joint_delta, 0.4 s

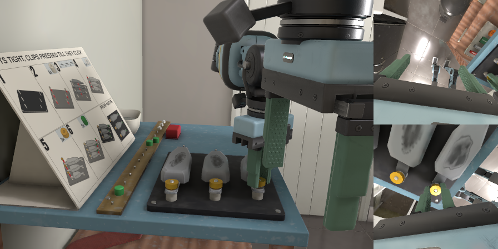R joints 134 30 -90 121 99 -90 -28, 410 -82 51, 0 0 -100, -88 -48 0, 22. L joints 146 43 -86 103 109 -104 63, 492 207 182, 0 0 -100, 0 -100 0, 110. Torso joints 275. Base. Camera 640 464 303, -16 -95 -25, -99 15 3

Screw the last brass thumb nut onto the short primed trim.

R524499475500512522999478 B500500500
